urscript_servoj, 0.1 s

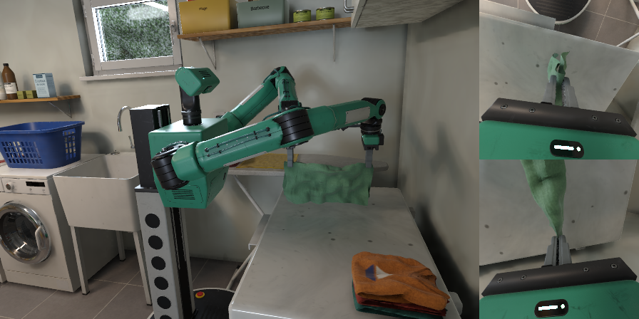R joints 108 0 -103 53 -64 86 -128, 703 72 190, 0 11 -99, 1 99 11, 2. L joints 132 28 -112 122 122 -73 81, 417 76 189, 0 0 -100, 1 100 0, 11. Torso joints 555. Base. Camera 536 -1165 551, -24 93 -26, 97 24 -6
servoj([1.8908, -0.0045, -1.8004, 0.9255, -1.1161, 1.4942, -2.2354]) # right
rq_move(251) # right
servoj([2.3036, 0.4971, -1.9556, 2.1350, 2.1282, -1.2686, 1.4144]) # left
rq_move(229) # left
set_torso([0.555])
set_base([0.000, 0.000, 0.0000])

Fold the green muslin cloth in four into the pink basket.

servoj([1.8760, -0.0305, -1.7794, 0.8916, -1.1059, 1.4777, -2.2368]) # right
rq_move(253) # right
servoj([2.3121, 0.5378, -1.9682, 2.1552, 2.1184, -1.2944, 1.3962]) # left
rq_move(241) # left
set_base([0.000, 0.000, 0.0001])
